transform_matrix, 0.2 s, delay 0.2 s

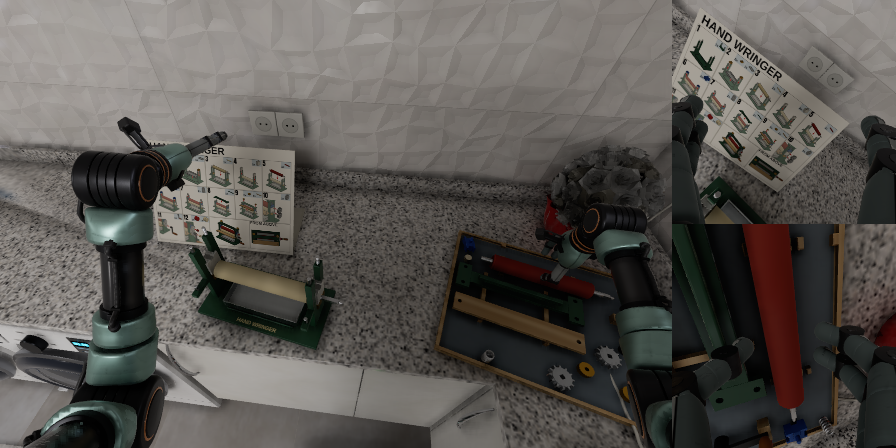R 571 -535 98, 26 -10 -96, 86 -44 27, 50, tips 0 -34 145, 12 33 146, -12 33 147. L 632 286 385, 87 7 -49, 29 -87 40, 126, tips 0 75 145, 12 -74 147, -12 -74 147. Base. Head 0 49. Camera 132 -2 757, 66 0 -75, 0 -100 0
right matrix: 0.450 0.856 0.255 0.571 0.893 -0.439 -0.104 -0.535 0.023 0.274 -0.961 0.098; gripper: 0.050; thumb: 0.000 -0.034 0.145; index: 0.012 0.033 0.146; middle: -0.012 0.033 0.147
left matrix: 0.395 0.294 0.870 0.632 0.488 -0.870 0.072 0.286 0.778 0.396 -0.487 0.385; gripper: 0.126; thumb: 0.000 0.075 0.145; index: 0.012 -0.074 0.147; middle: -0.012 -0.074 0.147
base: 0.000 0.000 0.000
head: 0.001 0.850

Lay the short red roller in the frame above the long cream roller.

right matrix: 0.387 0.887 0.253 0.565 0.922 -0.373 -0.102 -0.545 0.004 0.273 -0.962 0.096; gripper: 0.051
left matrix: 0.395 0.294 0.870 0.633 0.490 -0.869 0.071 0.287 0.777 0.398 -0.487 0.385
head: -0.002 0.850
